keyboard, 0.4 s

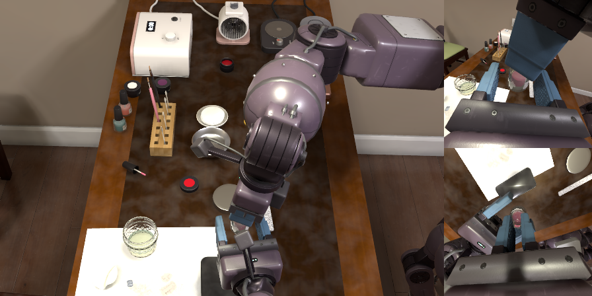R 52 790 590, -19 98 6, 28 0 96, 13. L 48 831 591, -18 0 98, 98 1 18, 58. Camera 1047, 2 73 68, 100 -2 0

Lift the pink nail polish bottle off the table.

R> x13 L> x58
